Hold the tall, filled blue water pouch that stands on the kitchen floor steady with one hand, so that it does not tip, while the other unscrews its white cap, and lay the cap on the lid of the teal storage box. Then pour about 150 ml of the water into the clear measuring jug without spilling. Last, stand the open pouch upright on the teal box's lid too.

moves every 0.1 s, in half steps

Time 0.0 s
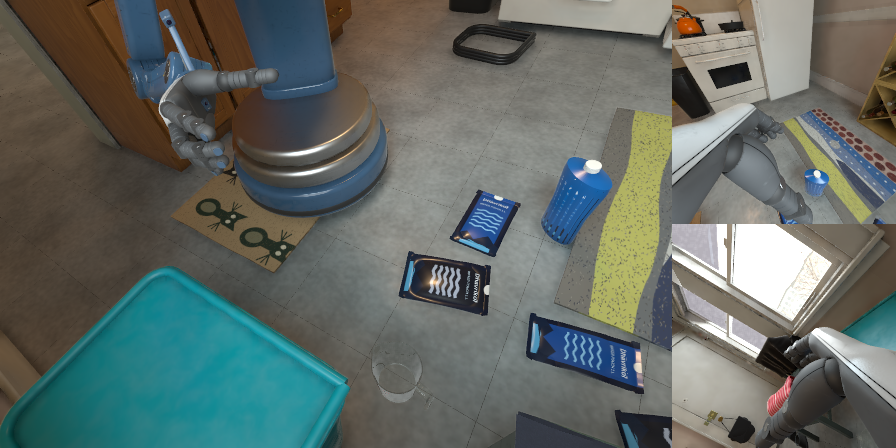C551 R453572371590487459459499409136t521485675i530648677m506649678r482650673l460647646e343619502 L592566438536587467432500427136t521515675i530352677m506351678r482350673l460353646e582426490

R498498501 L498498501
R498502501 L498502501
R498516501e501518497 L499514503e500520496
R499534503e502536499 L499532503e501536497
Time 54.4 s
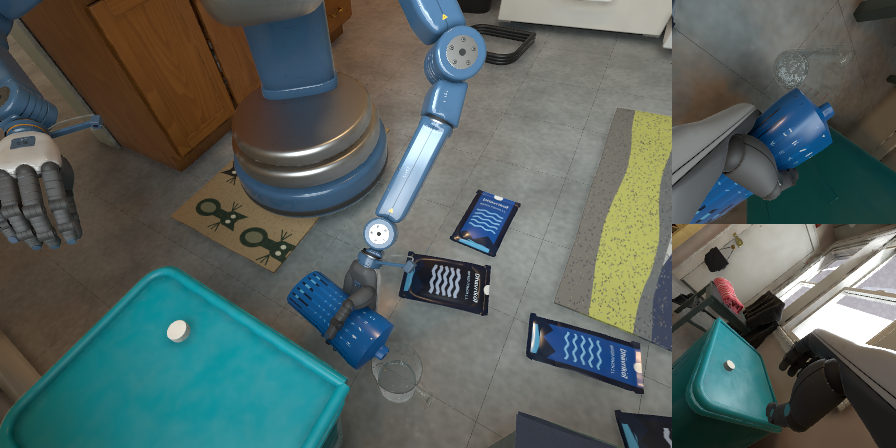C551 R363609349512576436554441440065t522523676i530609678m505609678r482610672l461613655e268559488 L470708331434500425490401509028t523458676i530408678m505410678r482410672l461406655e552610453

L500498500
hold
L500498500
hold
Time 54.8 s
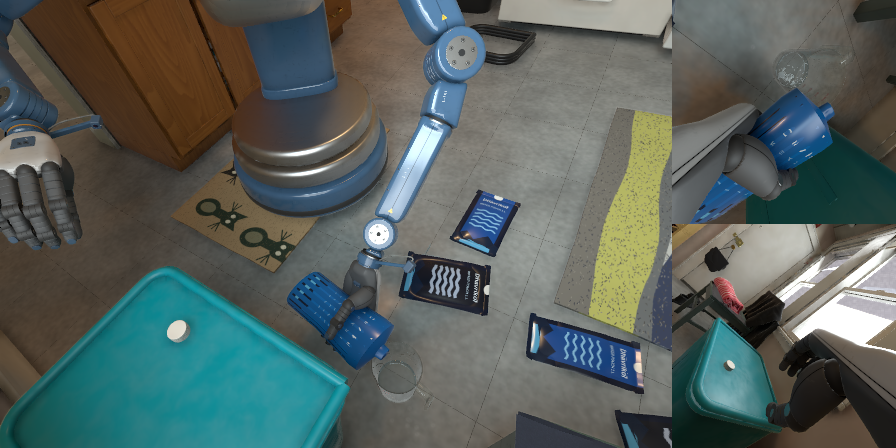C551 R363609349512576436554441440065t522523676i530609678m505609678r482610672l461613655e268559488 L469708331434500425490401509028t523458676i530408678m505410678r482409672l461406655e551611453

L500496500501500502500
hold
hold
hold
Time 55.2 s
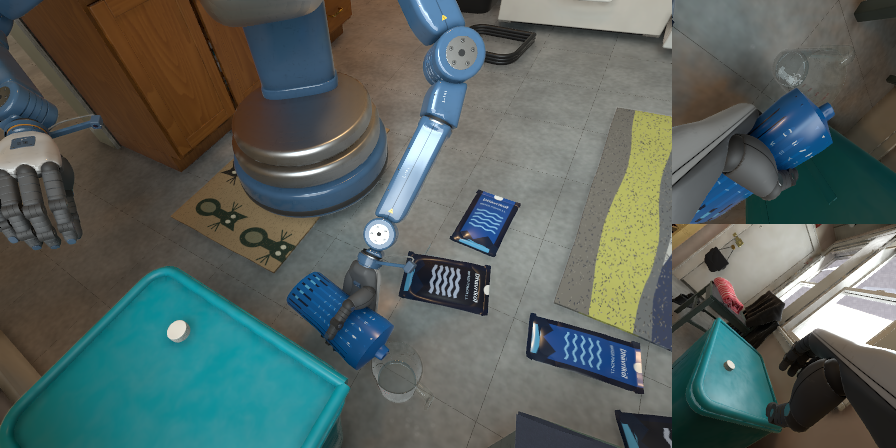C551 R363609349512576436554441440065t522523676i530609678m505609678r482610672l461613655e268559488 L469708331434500425491401509028t523458676i530408678m505410678r482409672l461406655e551611454

hold
hold
hold
hold
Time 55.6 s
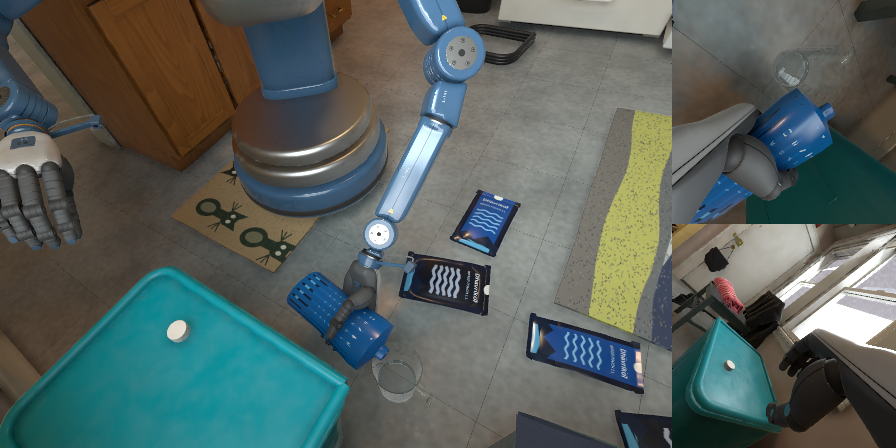C551 R363609349512576436554441440065t522523676i530609678m505609678r482610672l461613655e268559488 L469708331434500425491401509028t523458676i530408678m505410678r482409672l461406655e551611454

hold
hold
hold
hold
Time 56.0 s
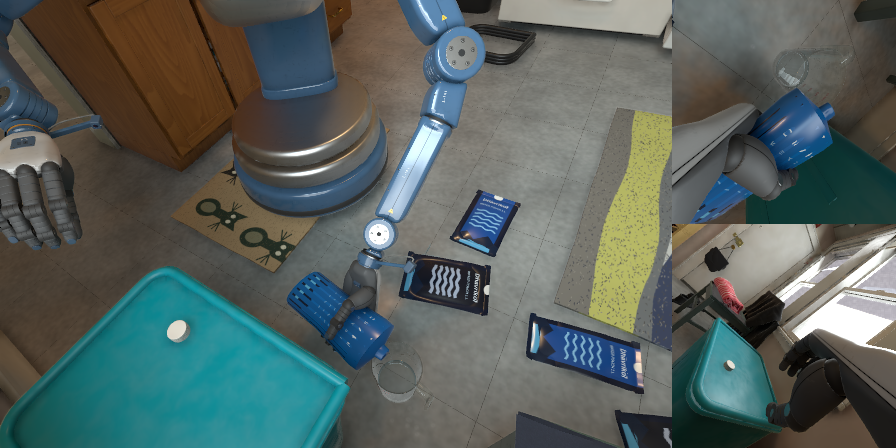C551 R363609349512576436554441440065t522523676i530609678m505609678r482610672l461613655e268559488 L469708331434500425491401509028t523458676i530408678m505410678r482409672l461406655e551611454

hold
hold
hold
hold
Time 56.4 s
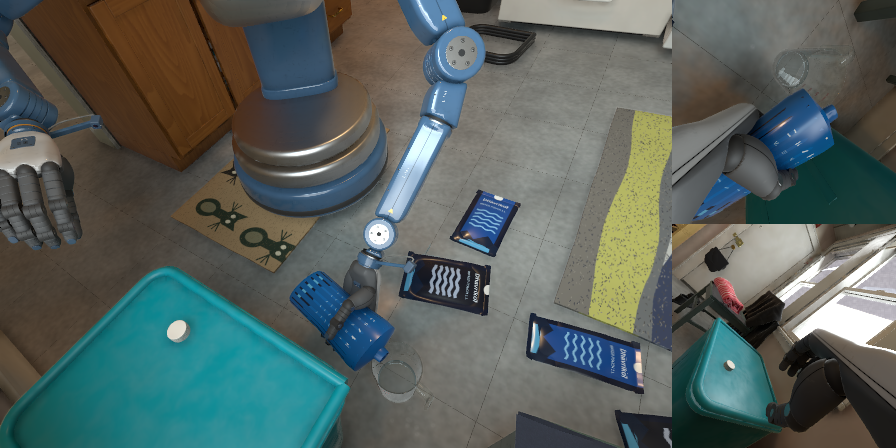C551 R363609349512576436554441440065t522523676i530609678m505609678r482610672l461613655e268559488 L469708331434500425491401509028t523458676i530408678m505410678r482409672l460406655e551611454

hold
Lt503461486i499525492m501512496l501502500
hold
hold
